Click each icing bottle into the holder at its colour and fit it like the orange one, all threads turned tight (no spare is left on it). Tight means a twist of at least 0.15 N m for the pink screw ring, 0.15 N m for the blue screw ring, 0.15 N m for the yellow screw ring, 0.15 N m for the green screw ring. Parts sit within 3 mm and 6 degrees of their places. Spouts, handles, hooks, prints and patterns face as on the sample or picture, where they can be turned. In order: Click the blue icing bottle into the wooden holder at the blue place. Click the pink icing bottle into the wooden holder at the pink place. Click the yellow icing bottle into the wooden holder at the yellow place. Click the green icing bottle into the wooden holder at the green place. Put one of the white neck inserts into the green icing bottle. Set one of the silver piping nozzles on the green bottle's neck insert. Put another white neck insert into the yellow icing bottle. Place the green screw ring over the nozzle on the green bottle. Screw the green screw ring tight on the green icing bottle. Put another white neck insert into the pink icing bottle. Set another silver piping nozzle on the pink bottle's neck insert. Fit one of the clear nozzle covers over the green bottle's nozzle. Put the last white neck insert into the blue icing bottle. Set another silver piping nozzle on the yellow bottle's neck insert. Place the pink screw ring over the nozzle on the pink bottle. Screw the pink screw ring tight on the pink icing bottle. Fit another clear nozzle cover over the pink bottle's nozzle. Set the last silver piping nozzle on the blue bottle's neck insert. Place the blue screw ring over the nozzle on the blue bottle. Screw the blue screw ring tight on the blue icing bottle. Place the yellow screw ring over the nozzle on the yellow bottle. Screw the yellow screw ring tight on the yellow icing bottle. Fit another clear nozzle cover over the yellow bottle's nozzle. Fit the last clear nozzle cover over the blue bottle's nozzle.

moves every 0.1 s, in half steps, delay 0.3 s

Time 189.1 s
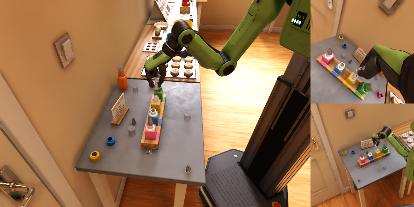C541 R494618410502600499401502488003t515532624i516556626m507545562r490543556e570612439

R498546481499492502500
R500532496
R501516498
hold
hold
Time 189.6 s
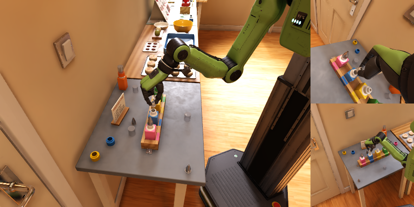C541 R491629399500600500405500469003t515532624i516556626m507545562r490543556e574614433

R500500500
hold
hold
R500502500
R500506500
R500510500
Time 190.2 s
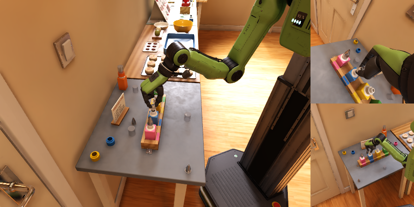C541 R491631399500600500405500470003t515532624i516556626m507545562r490543556e575614433

R499510502
R499510502
R500510500
R501508498
R501508498
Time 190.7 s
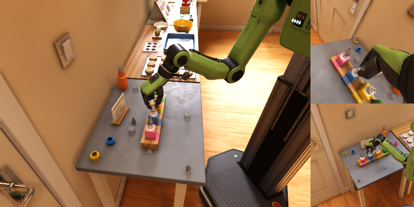C541 R491633399500600500405500470003t515532624i516556626m507545562r490543556e575614433

R500508500
hold
hold
Rt502511497i502490496
R500500500t501504499i501496499
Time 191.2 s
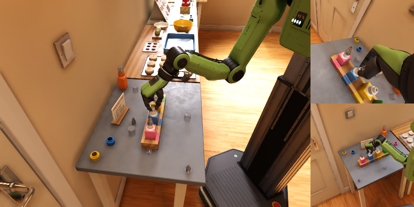C541 R491635399500600500405500470003t515532624i516556625m507545562r490543556e576614434

Rt500499500i500501500
Rt500498500i500502500
Rt500497500i499503500
Rt500496500i499504500
Rt500489500i499514500m500499505r500498504
Rt500489500i499516500m500499504r500497506
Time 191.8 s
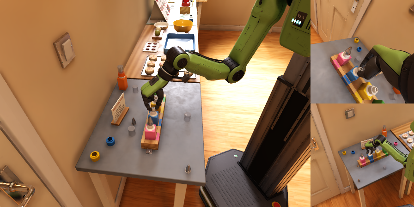C541 R491635399500600500405500470007t515530624i516558626m507545562r490543556e576614434

Rt500493500m500499507r500498507
Rm499499507r500500506
Rm499500506r500500504
Rm500500504
Rr500500501
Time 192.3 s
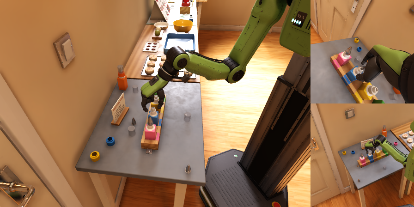C541 R491635399500600500405500470025t515518624i515574626m507544567r490540562e576614434

hold
R500498500
R500490500
R497480501
R489472504500502500500
R479472507500504500500
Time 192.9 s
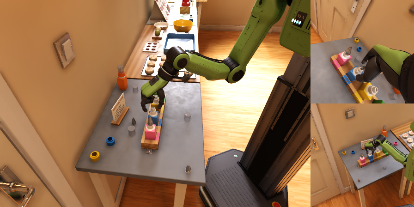C541 R491634399500600500405500470027t515518624i515576626m507543574r490540566e576614434

R453488515500510500500
R429510523500516500500
R419532525500516500500
R426550524500514500500
R447566519500510500500
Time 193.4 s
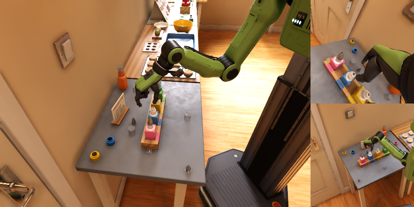C541 R482630402500600500403500477027t515518624i515576626m507543574r490540566e567611435

R469572514
R488562507
R496546503499500502500
R500528500
R500514500
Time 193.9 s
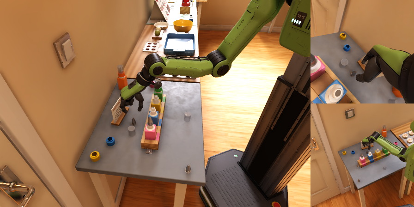C541 R469646406501600500401501484027t515518624i515576626m507543574r490540566e561608436

hold
hold
R500500500
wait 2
R500510500t500505500i500494500
R501522498500498500500
R501532498t500505500i500494500
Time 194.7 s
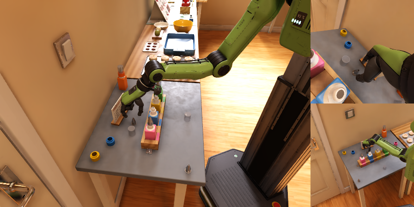C541 R469650406500600500401500484027t515518624i515576626m507543574r490540566e562608436

R500536500t500504500i500493500
R500534500t500504500i500494500
R502526501t500504500i500493500
R500516500t500504500i501493500
R500510500t500505500i501493500
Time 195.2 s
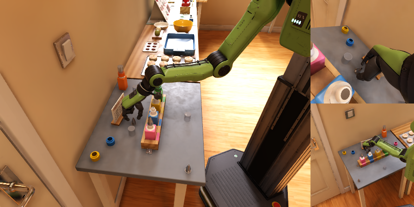C541 R469656406500600500401500483017t515524624i515568626m507543574r490540566e562608436

Rt500505500i501493500
Rt500501500i500497499
Rt501506498i501492497m500500499r500500499
Rt501512496i502488495m500500497r500500497
Rt502516495i503486494
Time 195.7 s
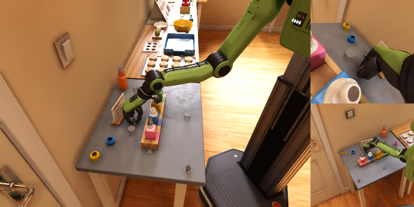C541 R469661406500600500401500483007t515529625i516559627m507543574r490540566e562608436

Ri502487495m500500497r500500497
Ri502486495m500500497r500500497
Rm500500497
Rm500500497r500500497
hold
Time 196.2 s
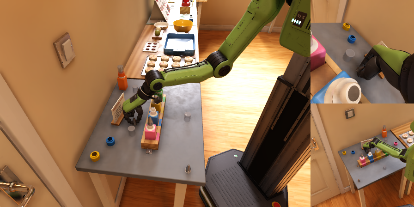C541 R469661406500600500401500483006t515530624i516557625m507543571r490540562e562608436

R500498500m500500497r500501497
R500488500
R500476500m500500497r500501498
R504454502
R511434505500502500500
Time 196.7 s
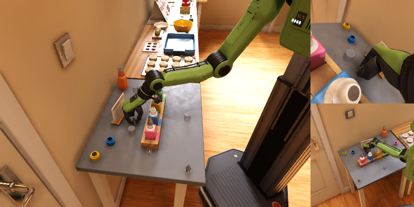C541 R469660406500600500401500483006t515530624i516558625m507544566r490541558e562608436

R525416512500506500500m500501499r500502499
R543410521501508498500
R559416529501508498500
R570426534500510500500
R576438536500512500500
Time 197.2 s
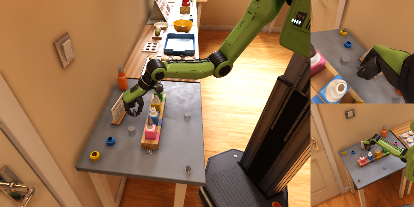C541 R473644408500600500401500486006t515530624i516558625m507544564r490543556e565610439

R574452536501510498500
R556480527501506498500
R534506517
R514516507
R502512501
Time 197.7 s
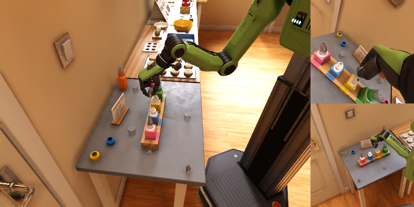C541 R491627417499600500400499495006t515530624i516558625m507545563r490544555e575614449

hold
hold
hold
hold
hold
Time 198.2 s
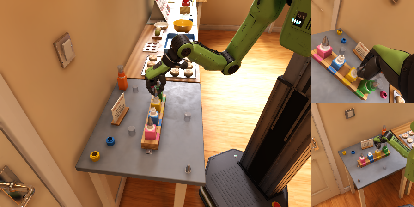C541 R494630419500600500400500495006t515530624i516558625m507545563r490544555e577614450

R500502500
R501508498
R503512499
R503512499
R500510500
R500510500
R500510500500498500500
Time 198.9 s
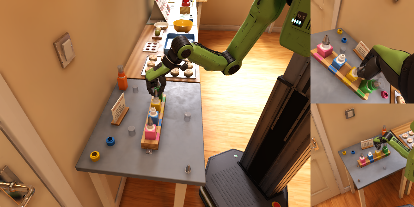C541 R494632418500600500400500495006t515530624i516558625m507545563r490544555e578615450

R500510500
R500508500
hold
R500502500
hold
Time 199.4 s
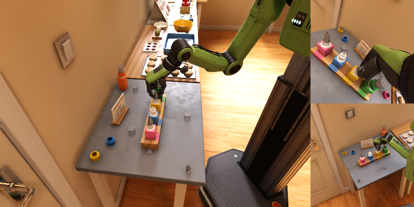C541 R494634418500600500400500494006t515530624i516558625m507545563r490544555e579615450

hold
Rt501507499i501493498
Rt501500500i500499500
R500500500t500499500i500501500
Rt500498500i500503500
Rt500497500i500504500
Rt500492500i499511500m500500502r500499502
Rt500485500i499518500m500499505r500499505
Rt500483500i500520500m500499504r500499505
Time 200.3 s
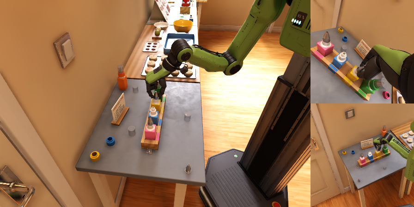C541 R494634418500600500400500494011t515527624i516561626m507545563r490544555e579615450

Rt500490500m499499507r500499505
Rm499500506r500499505
Rr500499504
Rm500500502r500499503
Rm500500501
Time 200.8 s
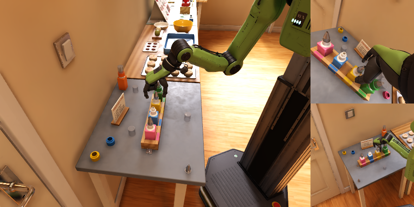C541 R494634418500600500400500494039t515510624i515584626m506543572r490542563e579615450

hold
R500494500
R500484500
R500466500500502500500
R500448500500504500500
R498446514500510500500
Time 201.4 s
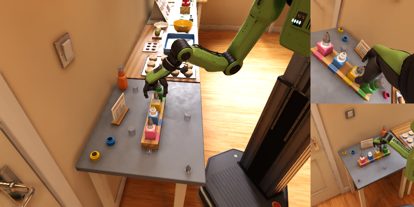C541 R494633418500600500400500494039t515510624i515584626m506543574r490541566e579615450

R496462540501522498500
R495478560499532497500
R494488568499536497500
R495494571502536496500
R496496569502536496500
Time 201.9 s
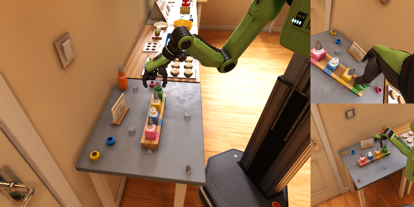C541 R494622426501600500401501510039t515510624i515584626m506543574r490541566e572612455

R495498566501538498500
R495498566501538498500
R495500566503538499500
R496500564502536501500
R496504564502536501500
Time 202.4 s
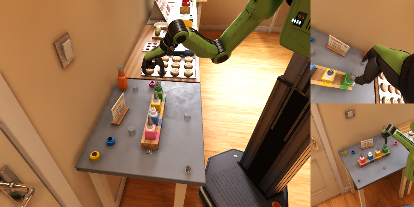C541 R492621444503600500410503543039t515510624i515584626m506543574r490541566e569607468

R497508565502538501500
R496518569504538502500
R496528573504536502500
R496546573504532502500
R496568569503524504500
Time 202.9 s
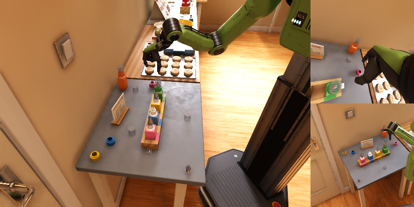C541 R491623461502600500430501572039t515510624i515584626m506543574r490541566e568602477

R497584556501510503500
R500592538499496502500
R500584522499488502500
R500566509497486501500
R502544501497488501500
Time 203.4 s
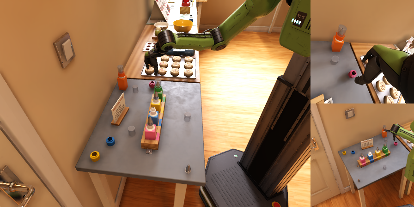C541 R490642477501600501443499582039t515510624i515584626m506543574r490541566e573601483

R501524498499492502500
R500508500
hold
R500500500500500500500
hold
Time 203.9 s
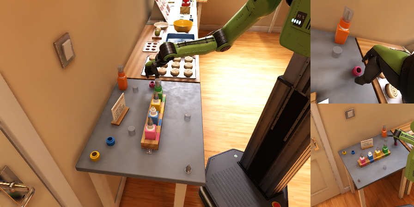C541 R490653478500600500436500577039t515510624i515584626m506543574r490541566e577603483

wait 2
R500506500500496500500t500505500i500496500
R500512500500494500500
R500520500500492500500
R500524500500490500500t500504500i500495500
R500522500500490500500
R500518500500492500500t500503500i500495500
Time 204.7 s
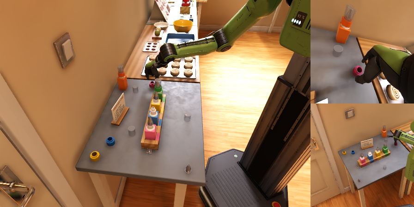C541 R490656478500600500433500574033t515514624i516580626m506543574r490541566e578603483

R501510498t500504500i500494500
R501506498500498500500t500504500i499494500
Rt500504500i499494500
Rt500504500i500493500
Rt500504500i500492500
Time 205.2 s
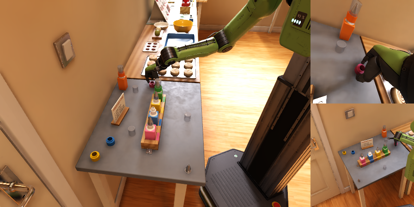C541 R490660478500600500429500570025t515519624i516573626m506543574r490541566e579604483

Rt500501500i500496499
Rt500508498i501491497m500500499r500500499
Rt501515496i502486495m500500497r500500497
Rt502520495i503483495
Rt502519496m500500497r500500497
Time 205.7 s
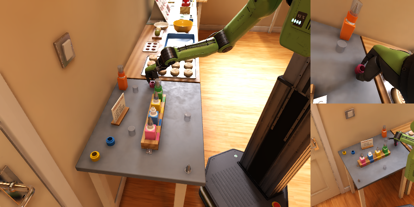C541 R490660478500600500428500570020t515521625i515567626m506543574r490541566e579604483

Rm500500497r500500497
Rt501515497i501485496m500500497
Rt501508499i500492498m500500497r500500497
Rm500500497
Rm500500497r500501497
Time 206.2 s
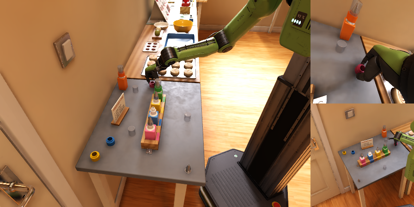C541 R490660478500600500428500570018t515522624i516567626m506544569r490541561e579604483

Rm500500497
hold
Rm500501499r500501499
hold
R500498500
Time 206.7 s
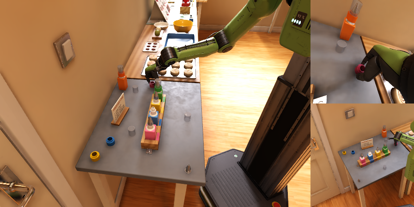C541 R490660478500600500428500570019t515521625i515567626m506544564r490542557e579604483

R500490500500502500500
R500476500500506500500
R499454497503512499500
R499434493504516497500
R499416484504518497500t501510498
R500404473501516498500t501512498i501490498
R500404458499508497500t501513497i501488497m500501499
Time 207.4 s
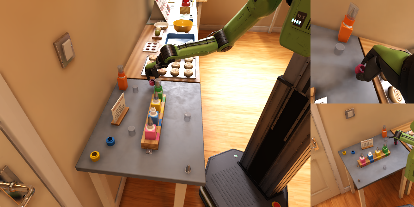C541 R490653478500600501433500574019t515521625i515567626m506544564r490542556e577602484

R498412444497496496500t501515497i502486496r500501499
R499426428495482496500t502516496i503484495
R499442420495472496500t501517496i503482495
R499458420495466496500
R497470423495464497500
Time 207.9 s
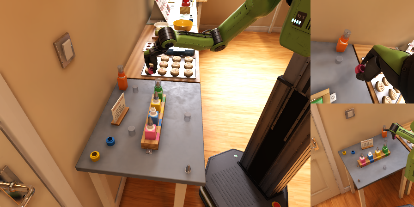C541 R490629467502600501437501578019t515522624i515567626m506545563r490543556e568602478

R498482426496464498500
R498488426496462498500
R499492428496462500500
R499494428497464501500
R499496428497464501500
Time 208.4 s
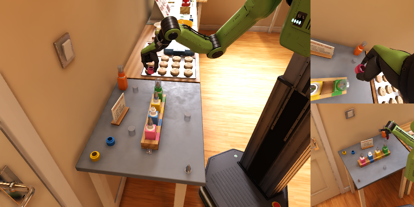C541 R489620447505600498416506554019t515522624i515567626m506545563r490543555e564605466

R500498427497464501500
R499498424497464501500
R499496424497464501500
R500496422499462502500
R500498422499462502500
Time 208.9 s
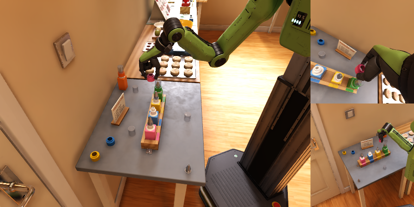C541 R489618428506600498403506522019t515522624i515567626m506545563r490543555e565609452

R501500420499464502500
R501500420498464504500
R500500418498464504500
R501502416498464504500
R501506414500464504500
